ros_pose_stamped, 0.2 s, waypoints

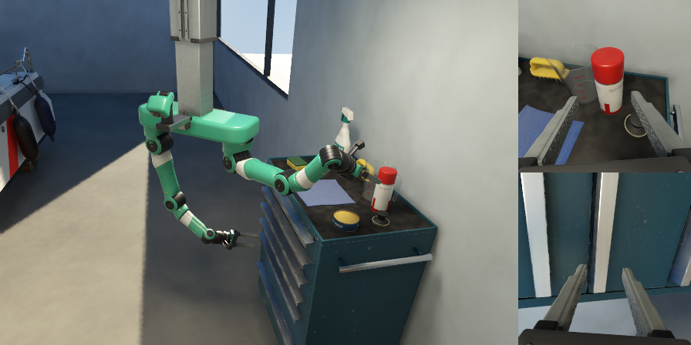R -136 242 183, -59 77 -26, 16 -20 -97, 50. L 37 738 762, -73 48 -49, 55 84 0, 75. Base. Camera 1253 784 1325, -83 -32 -45, -38 92 6
right_pose: {position: {x: -0.1357, y: 0.2422, z: 0.1826}, orientation: {x: -0.750, y: -0.255, z: 0.194, w: 0.578}}
right_gripper: {position: 0.0500}
left_pose: {position: {x: 0.0371, y: 0.7375, z: 0.7617}, orientation: {x: -0.248, y: -0.828, z: -0.144, w: 0.483}}
left_gripper: {position: 0.0750}
base: {forward: 0.0000, left: 0.0000, turn_left: 0.000}

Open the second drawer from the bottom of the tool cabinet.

right_pose: {position: {x: -0.1621, y: 0.2675, z: 0.1782}, orientation: {x: -0.752, y: -0.254, z: 0.193, w: 0.577}}
left_pose: {position: {x: 0.0302, y: 0.7496, z: 0.7556}, orientation: {x: -0.234, y: -0.829, z: -0.139, w: 0.488}}
base: {forward: 0.0000, left: -0.0001, turn_left: 0.000}
